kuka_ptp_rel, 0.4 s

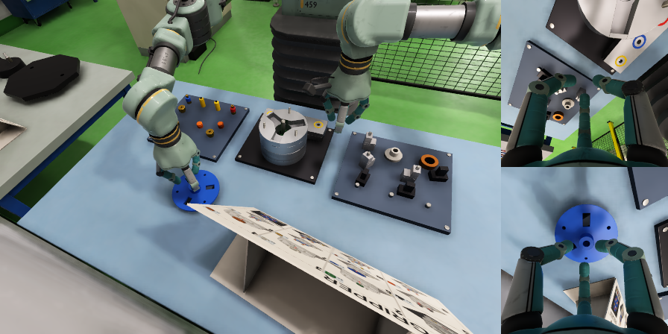R joints 88 11 -95 33 -119 103 51, 678 -176 62, 0 0 -100, -49 87 0, 39, tips 0 -28 147, 24 14 147, -24 14 147. L joints 96 36 -93 119 -119 106 -66, 424 134 120, 0 -2 -100, -42 -91 2, 30, tips 0 23 146, 20 -12 146, -20 -11 146. Torso joints 372. Base. Camera 937 171 590, -52 -32 -79, -41 91 -10

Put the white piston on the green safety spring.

R: PTP_REL {A1 -0.02, A2 -0.08, A3 -0.01, A4 -0.19, A5 0.02, A6 0.00, A7 -0.11}
R: GRIP(39.9)
L: PTP_REL {A1 0.17, A2 13.95, A3 -3.45, A4 4.77, A5 -1.23, A6 -1.89, A7 -8.37}
L: GRIP(29.9)
